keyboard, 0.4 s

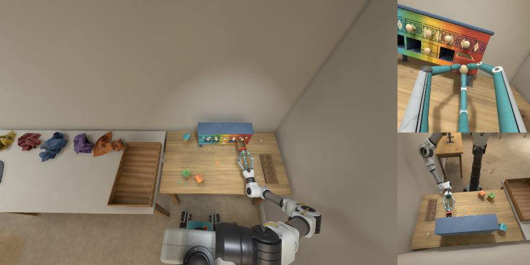R 343 1113 538, -7 0 100, 96 26 7, 16, tips 0 -14 198, 12 8 199, -13 8 199. Base. Camera 2040, 0 84 55, 100 1 0

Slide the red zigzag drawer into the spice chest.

> a9 f1 w30 e4 x15
